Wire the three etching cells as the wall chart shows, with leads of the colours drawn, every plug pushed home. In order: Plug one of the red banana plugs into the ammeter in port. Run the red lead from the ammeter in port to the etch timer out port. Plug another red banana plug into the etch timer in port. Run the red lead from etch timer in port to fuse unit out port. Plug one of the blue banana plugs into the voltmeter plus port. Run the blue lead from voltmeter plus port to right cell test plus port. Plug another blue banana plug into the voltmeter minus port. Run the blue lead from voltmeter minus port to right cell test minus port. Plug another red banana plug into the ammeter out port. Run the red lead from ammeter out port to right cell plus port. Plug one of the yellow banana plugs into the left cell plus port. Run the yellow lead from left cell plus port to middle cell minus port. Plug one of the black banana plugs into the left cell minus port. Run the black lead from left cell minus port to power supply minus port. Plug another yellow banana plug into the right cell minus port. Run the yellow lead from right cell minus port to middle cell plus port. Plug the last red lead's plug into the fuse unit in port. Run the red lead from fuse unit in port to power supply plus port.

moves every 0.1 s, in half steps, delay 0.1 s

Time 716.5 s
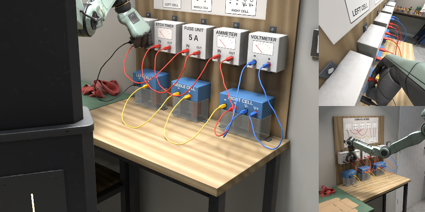C519 R483582677500585552570538439000t522542629i524567631m508554576r486552568e441543582

R513498513t504527482
hold
hold
R507498507t504521487i505479486
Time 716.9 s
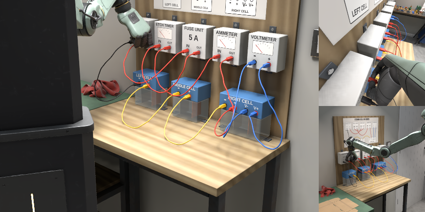C519 R483582677500585553570538439000t521542629i524568631m508554576r486552568e442543582

R504500504t501508496i501492496
R500500500t500499500i500499500
R498498498i500501500
R493490487t500499500
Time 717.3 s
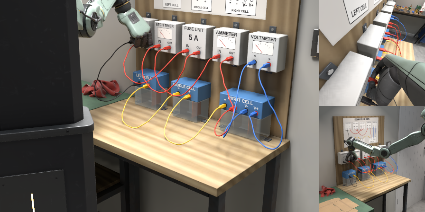C519 R483582677500585553569538439000t521542629i524568631m508554576r486552568e441544582

R484478474i500501500
R468470459t500497499i500502499
R451468447498502500500t500494500i499507499m500499504r500499503
R429476443t501492500i499510499m500499507r500499506
